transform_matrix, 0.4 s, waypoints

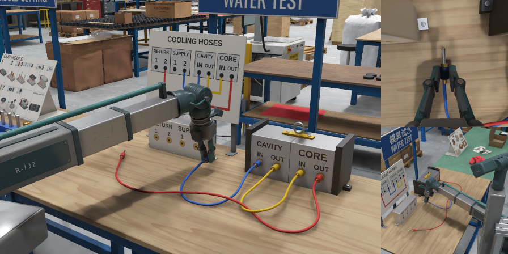R 427 706 56, 8 25 -97, 95 -30 0, 17. Base. Camera 812 -577 610, -31 90 -32, 95 32 -1
matrix: 0.287 0.955 0.079 0.427 0.922 -0.297 0.247 0.706 0.259 0.002 -0.966 0.056; gripper: 0.017
base: 0.000 0.000 0.000

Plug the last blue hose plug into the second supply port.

matrix: 0.266 0.961 0.074 0.348 0.928 -0.277 0.248 0.725 0.259 0.003 -0.966 0.061; gripper: 0.000
